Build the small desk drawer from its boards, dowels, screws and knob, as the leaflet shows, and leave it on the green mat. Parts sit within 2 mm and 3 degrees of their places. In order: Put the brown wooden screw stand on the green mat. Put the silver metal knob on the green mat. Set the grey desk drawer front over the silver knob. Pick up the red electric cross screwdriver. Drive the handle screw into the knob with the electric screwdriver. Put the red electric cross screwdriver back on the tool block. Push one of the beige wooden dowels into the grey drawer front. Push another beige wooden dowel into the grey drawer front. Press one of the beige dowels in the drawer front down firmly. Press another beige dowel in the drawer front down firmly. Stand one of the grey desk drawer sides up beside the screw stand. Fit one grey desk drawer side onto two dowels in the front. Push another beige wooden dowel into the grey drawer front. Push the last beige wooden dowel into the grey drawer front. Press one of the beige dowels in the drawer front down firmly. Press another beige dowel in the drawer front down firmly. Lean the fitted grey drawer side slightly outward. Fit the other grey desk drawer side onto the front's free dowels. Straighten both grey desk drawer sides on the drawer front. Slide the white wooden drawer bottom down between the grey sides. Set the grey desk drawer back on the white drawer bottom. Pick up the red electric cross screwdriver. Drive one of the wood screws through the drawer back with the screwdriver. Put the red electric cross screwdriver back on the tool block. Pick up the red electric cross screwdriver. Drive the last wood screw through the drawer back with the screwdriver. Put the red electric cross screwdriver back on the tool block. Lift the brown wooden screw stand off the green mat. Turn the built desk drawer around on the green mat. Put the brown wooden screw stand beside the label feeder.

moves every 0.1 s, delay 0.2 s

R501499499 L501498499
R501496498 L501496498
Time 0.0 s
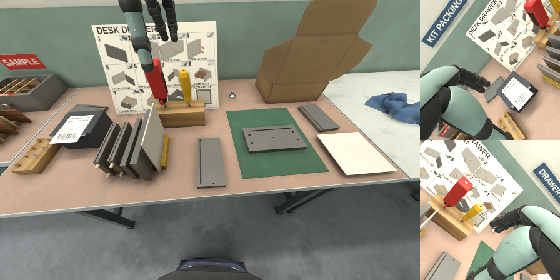C551 R484517301500600500504500600080t513490603i518589604m503590605e556489269 L397517282500600500496500400081t513510603i518411604m503410605e369524213

R501490497501500500500e500489493 L501491497e500494500
R501484496e500479488 L501484496501500500500e499487498
R501479495e500473487 L502479495e499480496
R501476496e499472487 L502476496e500476497
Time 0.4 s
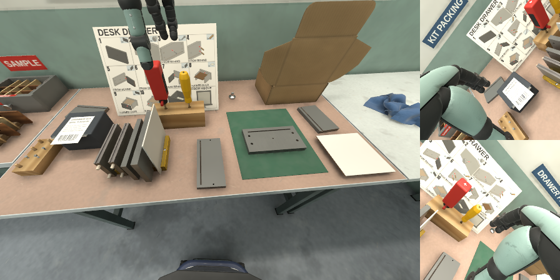C551 R484516302500600500504500600080t513490603i518589604m503590605e556489268 L396517282500600500496500400081t513510603i518411604m503410605e369525214

R502473498e498472486 L501472498e501474500
R502475500e497475488 L501474500e501476501
R501480501501500500500e498478492 L502479500e500478498
R501479500e498478492 L501478499501500500500e500477495
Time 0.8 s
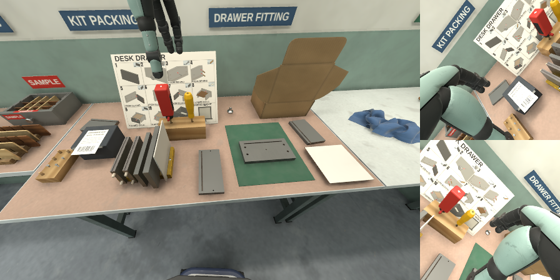C547 R485518308500600501504499600080t513490603i518589604m503590605e556489269 L397519289500600501496501400081t513510603i518411604m503410605e369528221

R501479499e498478492 L501479499e500476495
R501480498e498479493 L502479498e500476496
R501479499e497478493 L502478499e501475496
R502479500e497478493 L501478500e501475496
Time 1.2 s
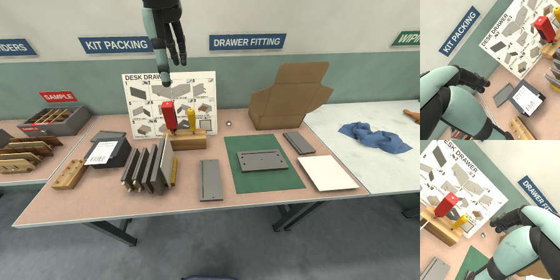C544 R485522315500600501504499600080t513490603i518589604m503590605e556490272 L397522296500600501496501400081t513510603i518411604m503410605e369530226

R502480500e497479494 L501480500e501476495
R501480499e497480495 L501480499e501476495
R501479499e496479494 L501478499e501475496
R501479500e497479494 L501478499500500500500e501475496
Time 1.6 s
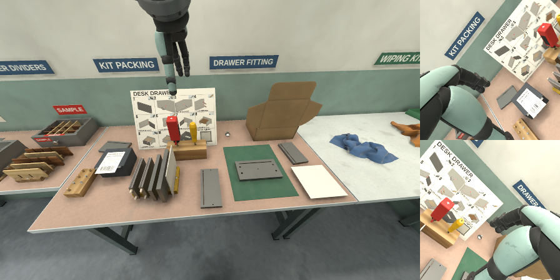C541 R485525322500600501504499600080t513490603i518589604m503590605e555492275 L397525303500600501496501400081t513510603i518411604m503410605e370530230

R502479500499500501500e496479494 L502478499e501474497
R502480500e496480494 L502479500e501475497
R501481500500500500500e496481495 L501481500e501477497
R501481500e496481496 L501481500e501477497
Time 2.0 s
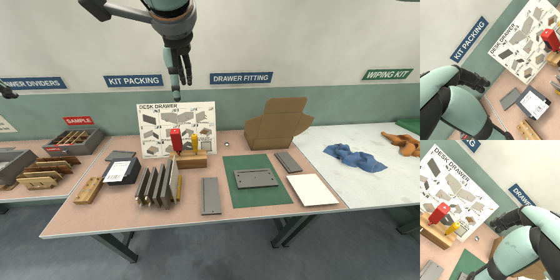C539 R485527328500600500504500600080t513490603i518589604m503590605e555494277 L398527309500600501496501400081t513510603i518411604m503410605e371531234

R501483500e497481496 L501483500500500500500e501477496
R502489500e498484497 L501488500e500481496
R502495500e498491499 L502494500499500501500
hold
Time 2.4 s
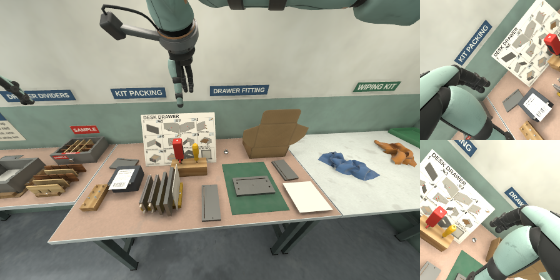C537 R485530334500600500504500600080t513490603i518589604m503590605e554495280 L398530314500600501496501400081t513510603i518411604m503410605e371531237

hold
hold
R501497498500500500500
hold
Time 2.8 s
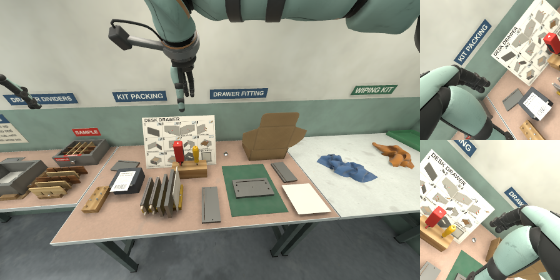C536 R486532335500600500504500600080t513490603i518589604m503590605e553495280 L398532316500600500496500400081t513510603i518411604m503410605e371529238

L500498497501499499500
L496500499500496498500
L488505502499492497500
L480512504498487496500e496510501
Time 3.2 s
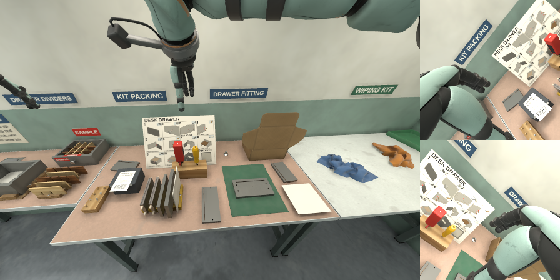C536 R486532335500600500504500600080t513490603i518589604m503590605e553494280 L397532316501600500498500400081t513510603i518411604m503410605e371530237

L473518506497482494500e495514501
L467524507496477492500e495516500
L463533507495473491500e494520501
L461541508495470490500e494523503
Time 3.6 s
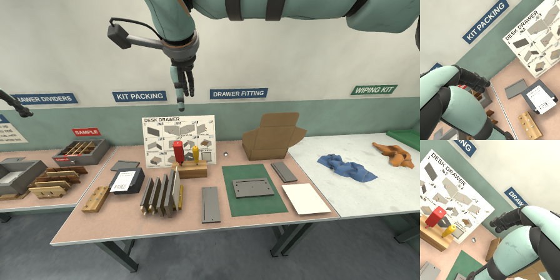C536 R485532335500600500504500600080t513490603i518589604m503590605e553494280 L387539318509600497520495402081t513510603i518411604m503410605e370534237

L462548510494468490500e495524506
L465556511492467491500e496527511
L471562512492467493500e497529514
L478566513491468496500e499530518
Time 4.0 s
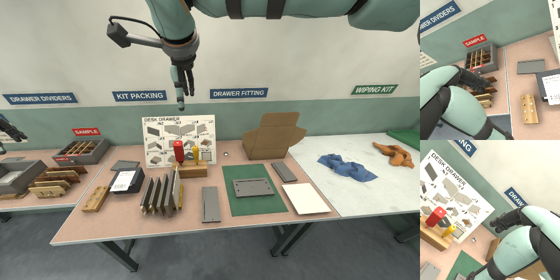C536 R486531335500600500504500600080t513490603i518589604m503590605e554494280 L371559323527596496560480422081t513510603i518411604m503410605e367543239

Re499500501 L486567514491470499500e502529523
L494565515492473502500e505527527
L500561515492475505500e507524529
L504553516493479509500e509518529
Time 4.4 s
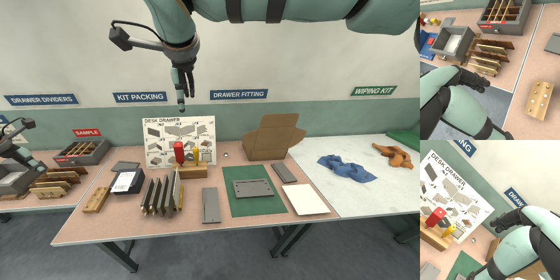C536 R486532335500600500504500600080t513490603i518589604m503590605e554495280 L362590330534594497586467461081t513510603i518411604m503410605e367556247

L508546516495482511500e511517530
L509534515498486513500e512513529
L509527513499489513500e512509526
L509520512500492513500e512505524
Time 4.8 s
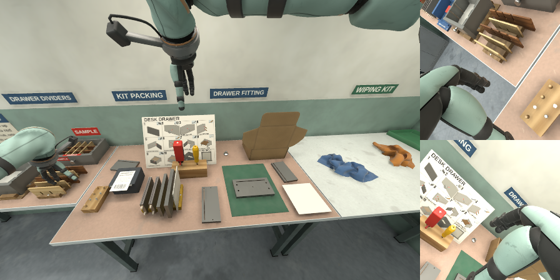C536 R486531334500600500504500600080t513490603i518589604m503590605e554494279 L364612337523597497597477492081t513510603i518411604m503410605e371564259

L508513511501494512500e511504520
L506507509502496509500e509503516
L504504506502497506500e506501510
L503501502501499504500
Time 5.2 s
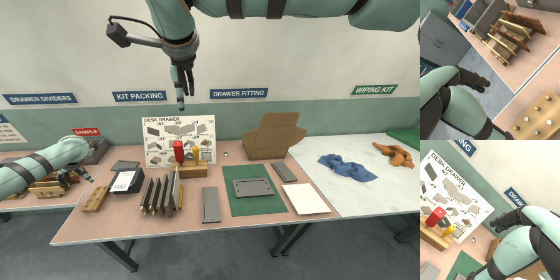C536 R486531334500600500504500600080t513490603i518589604m503590605e554494280 L366621343505600498600495504081t513510603i518411604m503410605e376566269

hold
L501497499
hold
L501498499
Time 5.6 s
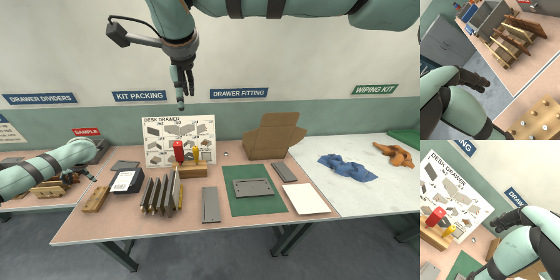C536 R486531334500600500504500600080t513490603i518589604m503590605e553494280 L366622344500600500600500505081t513510603i518411604m503410605e377566272

hold
hold
L502497498
L502496497
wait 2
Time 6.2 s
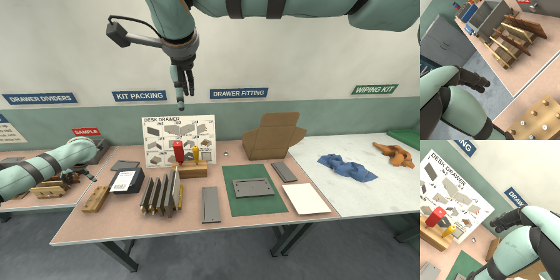C536 R486531334500600500504500600080t513490603i518589604m503590605e554494280 L367622344500600500600500505081t513510603i518411604m503410605e377566272

hold
L501509499t500495501i500505501m500505500
L501521499
L501533499i500505501m500505500
L502539499t500495501i500503501m500501500
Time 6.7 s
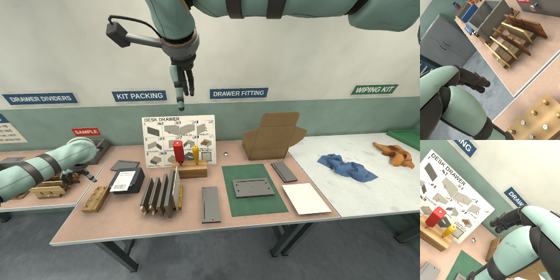C536 R486531334500600500504500600080t513490603i518589604m503590605e553494280 L367623344500600500600500505081t513509604i518412605m503412605e377567272

L502534499t500488501i500507501m500503500
L501524499t500497501i500501500m500501500
L501512498t500493501i500504500m500504500
Lt500506499i500497499m500501500
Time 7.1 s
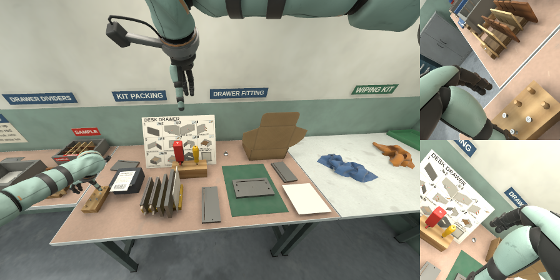C536 R486531334500600500504500600080t513490603i518589604m503590605e554494280 L367639344500600499600500505071t513501605i518419606m504416605e380575273

Lt500505499i500497499
Lm500499500
L501499499
L501504499
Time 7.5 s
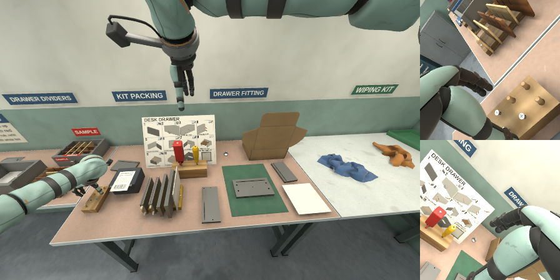C536 R486531334500600500504500600080t513490603i518589604m503590605e554494280 L367643344500600500600500505070t513502605i518419606m504418605e381577273

L501510499
L502517498
L501521498
L501517498
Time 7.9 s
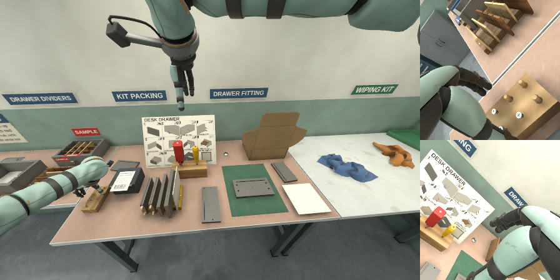C536 R486531334500600500504500600080t513490603i518589604m503590605e553494280 L367646344500600500600500505074t513504605i518417605m504418605e382578274

L501510499
hold
L501499499
hold
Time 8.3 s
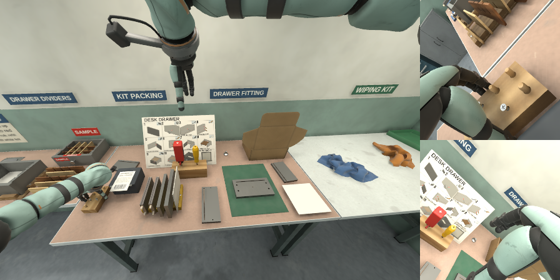C536 R486531334500600500504500600080t513490603i518589604m503590605e554494280 L367654343500600500600500505074t513504605i518417605m504418605e384583275

hold
Lt500498500i500504500m500503500
Lt500496500i500506500m500505500
Li500506500m500505500
Lt500497500i500506500m500505500
Lt500497500i500506500m500505500
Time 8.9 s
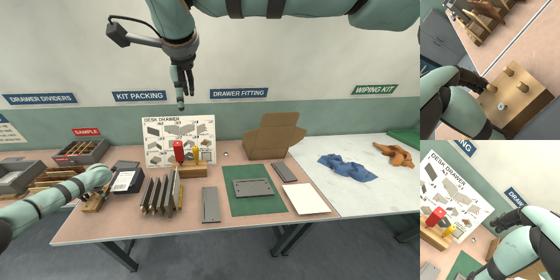C536 R486531334500600500504500600080t513490603i518589604m503590605e553494280 L367654344500600500600500505069t513502605i518421605m504420605e384583275

Lt500497500i500501500m500505500
Lt500497500m500505500
Lt500502500m500505500
Lt500493500i500506500m500502500
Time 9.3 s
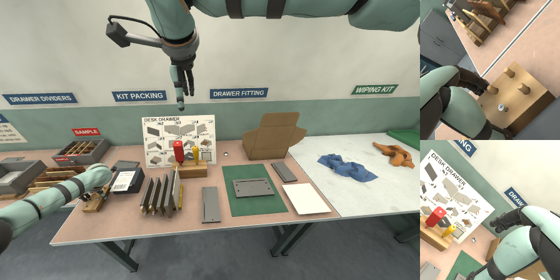C536 R486531334500600500504500600080t513490603i518589604m503590605e554494280 L367654344500600500600500505059t513498605i518427605m504426605e384583275

Lt501475498i500518499m500507499
Lt502459492i499527496m500512498
Lt503456489i499528494m500514497
Lt504456488i499529493m500517496
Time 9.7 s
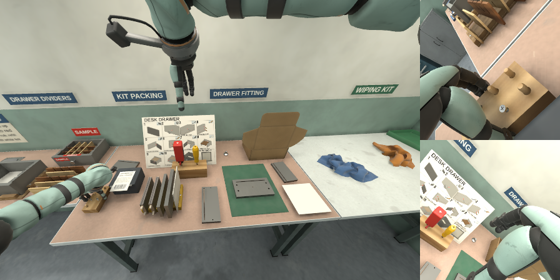C536 R486531334500600500504500600080t513490603i518589604m503590605e553494280 L367654344500600500600500505056t513497605i518429605m504428605e384583275

hold
Li500530493
hold
hold
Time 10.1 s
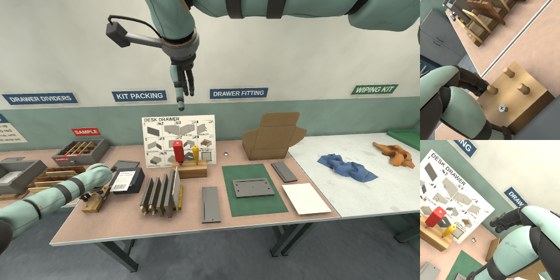C536 R486531334500600500504500600080t513490603i518589604m503590605e553494280 L367654344500600500600500505054t513495605i517429605m503429605e384583275

hold
R500500498499500502500
R498504497496500505500
R496509495492500510500e506506507
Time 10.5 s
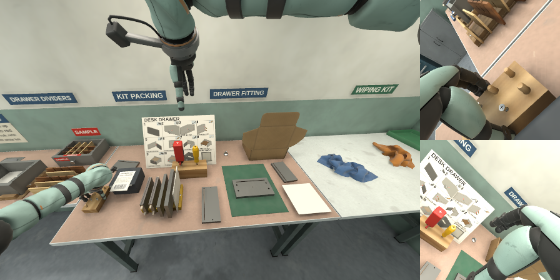C536 R486531334500600500504500600080t513490603i518589604m503590605e553494280 L367654344500600500600500505054t513495605i518429605m503429605e384583275

R493514493488500515500e511509510
R490515489484501521500e516515515
R487515486479503526500e520520518
R486511484474505531500e524524519
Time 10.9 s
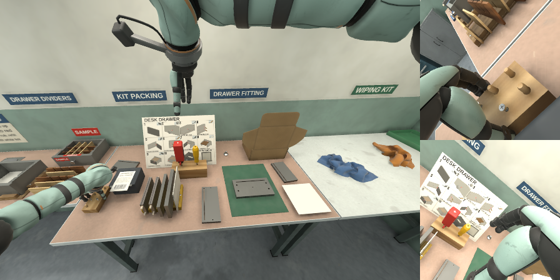C536 R483536332486598489503512599080t513490603i518589604m503590605e557497283 L367654344500600500600500505054t513495605i519429605m503429605e385583275

R486503483469509535500e528528519
R489493484464513539500e532533518
R494482488458517542500e537538516
R504473497453520543500e538542514
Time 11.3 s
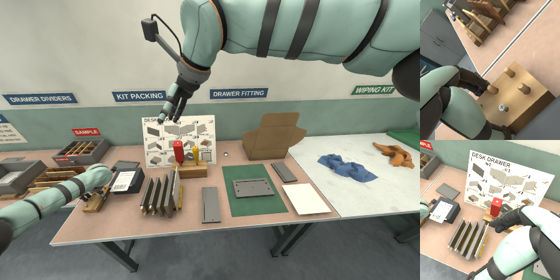C536 R474540325444572459497548588080t513490603i518589604m503590605e567507290 L367654344500600500600500505054t513495605i519429605m504429605e384583275

R516465510447523543500e543546508
R531464524441525543500e542546503
R546469538437527543500e545548497
R561481548434528541500e544549490
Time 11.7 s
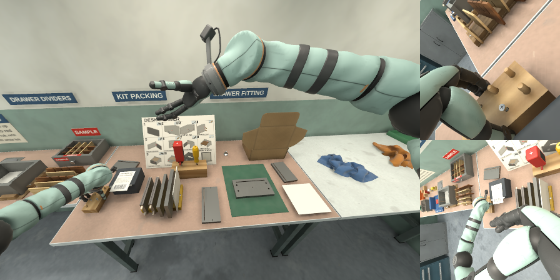C536 R474527324409490461473586542080t513490603i518589604m503590605e585523295 L367654344500600500600500505054t513495605i519429605m504429605e384583275

R574498554431527540500e542547484
R582518553430526539500
R585539545431525537500
R584556533432524536500
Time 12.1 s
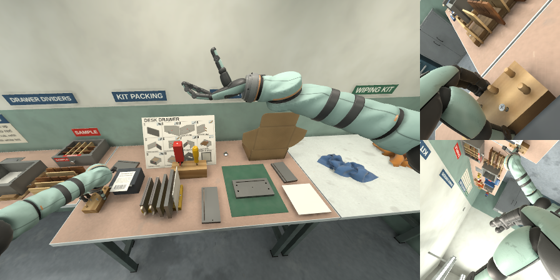C536 R499517347435436541425564482080t513490603i518589604m503590605e604542290 L367654344500600500600500505054t513495605i519429605m504429605e384583275

R579569517434524533500e531527465
R571576500436523530500e528521464
R561578483440523527500e524515464
R551576469444522523500e520510465
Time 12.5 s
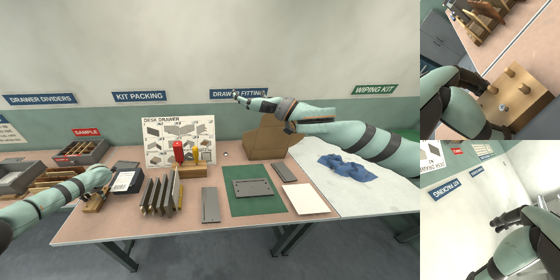C536 R537543364486494599401492486080t513490603i518589604m503590605e619556276 L366654344500600500600500505054t513495605i519429605m504429605e384583275

R540567459449521520500e517504466
R531559452453519516500e513501471
R524549449458517512500e510498475
R518540449463515509500e508497478
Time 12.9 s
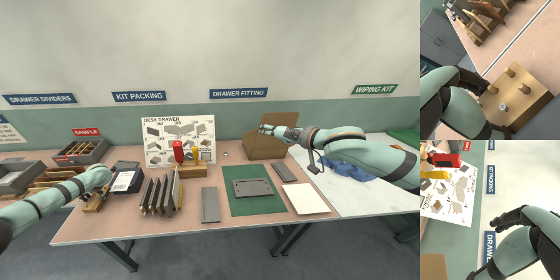C536 R560578352504570571414466539080t513490603i518589604m503590605e629561260 L366654344500600500600500505054t513495605i519429605m504429605e384583275

R514529454468513506500e506497482
R510521460474510504500e503497488
R506515468480508502500e503496491
R504509477486505501500e501498496
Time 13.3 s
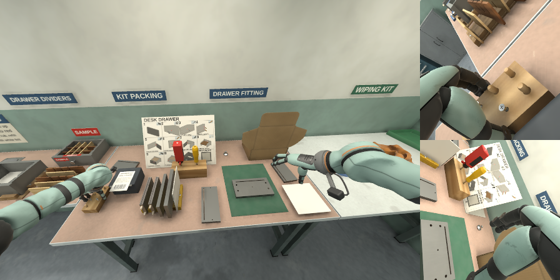C536 R568597329502598522432485571080t513490603i518589604m503590605e633560249 L366654344500600500600500505054t513495605i519429605m504429605e384583275

R503504487492502501500e501501497
Re500501500
hold
hold
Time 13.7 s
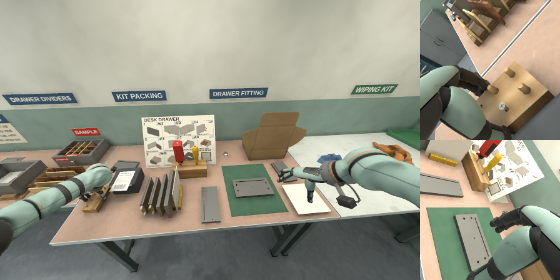C536 R570602318500600500438500578080t513490603i518589604m503590605e634558245 L366654344500600500600500505054t513495605i519429605m504429605e384583275

hold
hold
R500498498
R500497498
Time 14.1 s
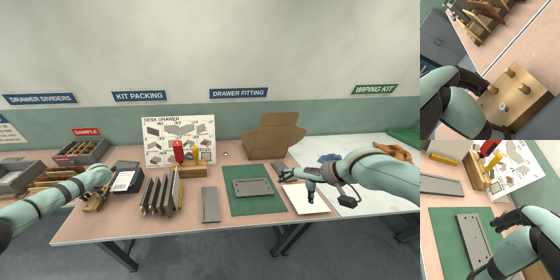C536 R570602318500600500438500578080t513490603i518589604m503590605e634558245 L366654344500600500600500505054t513495605i519429605m504429605e384583275

hold
R501498498
hold
hold
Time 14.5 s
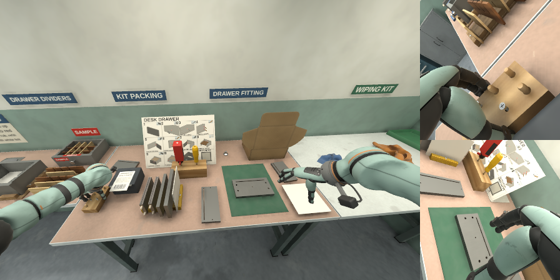C536 R570602318500600500438500578080t513490603i518589604m503590605e634557245 L366654344500600500600500505054t513495605i519429605m504429605e384583275

R500499499 L501486499
L501473500
L501461502500502500500
L501452505500504500500
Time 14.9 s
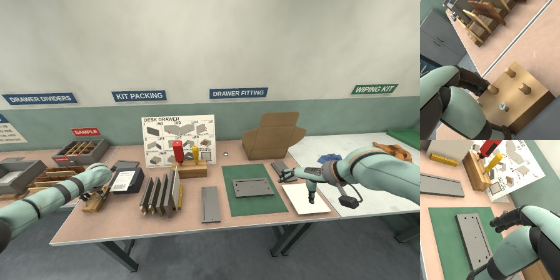C536 R570602318500600500438500578080t513490603i518589604m503590605e634557245 L367652344500600500600500505054t513495605i519429605m504429605e383582274

L501449507500504500500
L502448508500505500500
L502449508500505500500
L502450508500505500500
